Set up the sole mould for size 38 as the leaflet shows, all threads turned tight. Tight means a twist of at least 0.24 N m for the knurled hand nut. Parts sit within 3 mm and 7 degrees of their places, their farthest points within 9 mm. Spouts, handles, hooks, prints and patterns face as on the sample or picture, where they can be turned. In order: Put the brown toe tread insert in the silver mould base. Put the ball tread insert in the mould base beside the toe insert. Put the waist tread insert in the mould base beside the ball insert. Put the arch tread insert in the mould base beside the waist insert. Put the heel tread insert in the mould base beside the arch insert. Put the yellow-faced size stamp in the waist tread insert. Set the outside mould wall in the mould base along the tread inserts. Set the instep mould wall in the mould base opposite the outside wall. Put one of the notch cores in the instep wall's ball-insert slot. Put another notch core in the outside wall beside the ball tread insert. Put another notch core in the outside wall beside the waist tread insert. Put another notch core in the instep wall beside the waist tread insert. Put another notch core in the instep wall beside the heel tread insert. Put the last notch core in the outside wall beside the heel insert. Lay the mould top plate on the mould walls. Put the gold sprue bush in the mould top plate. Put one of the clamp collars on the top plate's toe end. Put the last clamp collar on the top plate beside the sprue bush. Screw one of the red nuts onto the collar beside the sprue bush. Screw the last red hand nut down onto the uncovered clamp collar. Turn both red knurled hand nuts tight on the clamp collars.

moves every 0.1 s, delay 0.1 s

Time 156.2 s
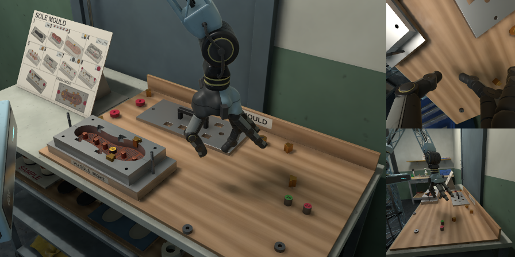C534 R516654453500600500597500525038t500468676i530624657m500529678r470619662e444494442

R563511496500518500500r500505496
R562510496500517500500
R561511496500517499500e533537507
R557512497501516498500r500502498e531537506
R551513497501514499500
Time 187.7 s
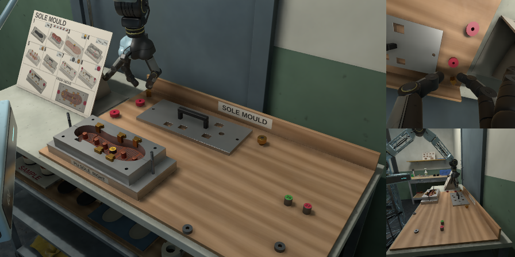C534 R454660559503599510405500532028t500473676i530623659m500525678r470625657e429511469

R507513535506475499500
R505513522505484500500
R501508510503492500500
R500503503
hold
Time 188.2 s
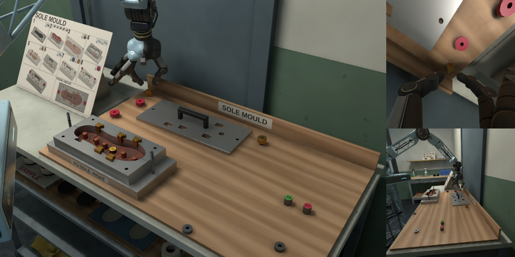C534 R457665572500599517400500499028t500473676i530623659m500525678r470625657e439524472

hold
R500501499
R500503499500501501500
R500508498
R500511499501501500500
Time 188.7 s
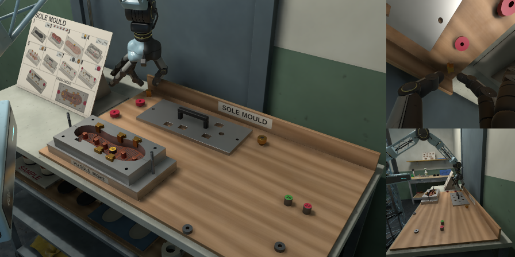C534 R457666572500599517400500500028t500473676i530623659m500525678r470625657e440524472

R499514499
R499515500
R500514499
R501510500
R500504500500500500500
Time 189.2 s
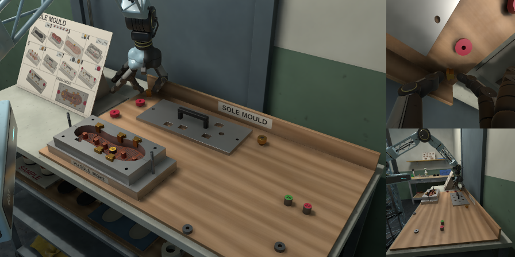C534 R457673572500598518400500500028t500473676i530623659m500525678r470625657e440528474

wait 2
Rt500502500i500502498m500498500
Rt500505500m500495500
Rt500505500m500495500
Rt500505500m500495500
Rt500505500m500495500
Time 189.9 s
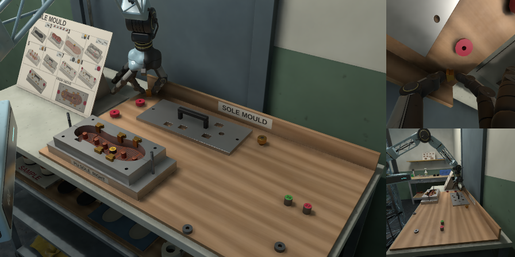C534 R457674572500598518400500500021t500476676i530622660m500521678r470625657e441528475

Rt500505500m500495500
Rt500501499m500498499
Rt500505498i500501499m500491496r500497503
Rt500510496i500497502m500483493r500493506
Rt500513495i500493505m500479491r500493506
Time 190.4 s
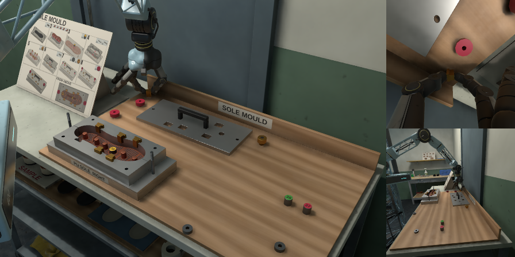C534 R457674572500598518400500500015t500479676i530622660m500518678r470625657e441528475

Ri500493506m500481492r500492506
Rt500513495i500495503m500480492r500492506
R500498499i500498502r500492506
R500491499i500497502r500492505
R501482497500501500500i500493504r500492505
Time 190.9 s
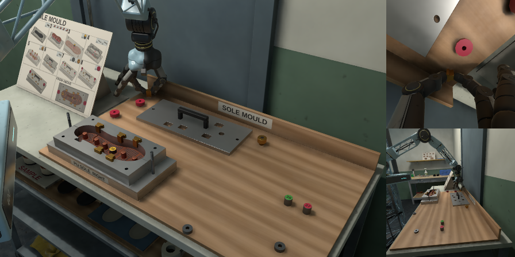C534 R457674572500598518400500500013t500480675i530610669m500516678r470612667e441528475

R505475488500504500500i500494503r500492505e495477488
R508474474500508500500i500496502r500492505e494469483
R507480459500516500500i500495503e488463480
R502487448500524500500i500494503e480461481
R492491445499530500500e467462486
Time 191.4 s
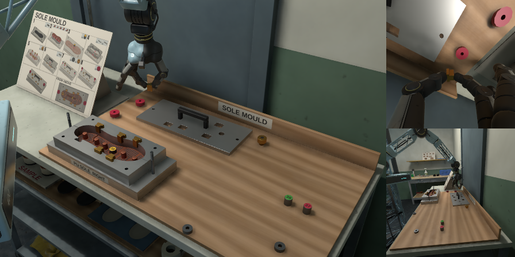C534 R459664563502598518401500512013t500480675i530603673m500516678r470601674e438516468

R484491448499534500500e456465490
R478492451499536500500i500498501e448470494
R476492453499537500500
R474491455499537500500
R474491457498537500500
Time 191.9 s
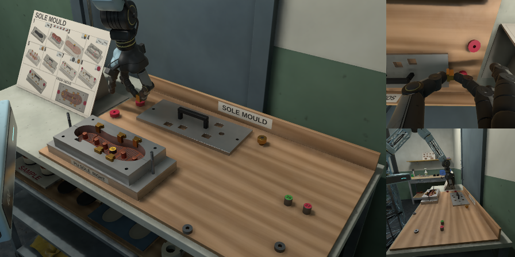C534 R453660539510598515421499561013t500480675i530597676m500516678r470599675e417499462

R473492458498536500500
R473492458499536500500
R473492458499536500500
R473492459499537500500
R473492460498537500500e454493490
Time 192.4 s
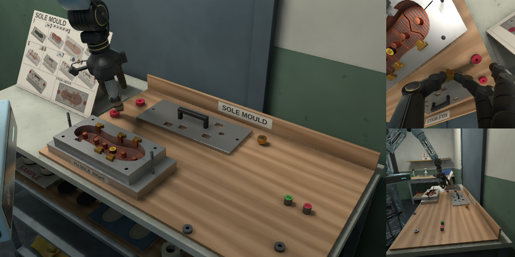C534 R440656516517598506474498597013t500480675i530596676m500516678r470599675e392490457

R472492459498536500500e456494488
R472493459499536500500
R473495459499536500500
R475500460499535500500
R476505463498532500500
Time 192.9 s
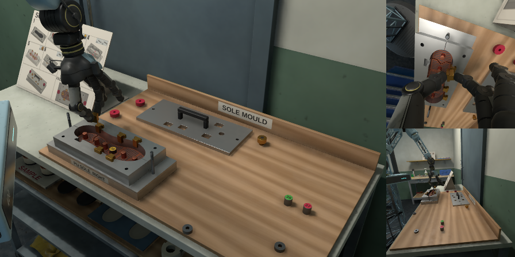C534 R425652493516599494544498590013t500480675i530596676m500516678r470599675e373486450

R483511473499523500500
R490514485499513500500
R497510494499505500500
R499504498
hold
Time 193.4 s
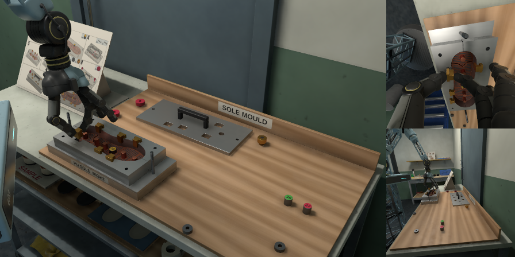C534 R417656481513598488573499569013t500480675i530596676m500516678r470599675e367487450

hold
R500501501500497500500
R500501500499495499500
R500502500499496499500
R500502500
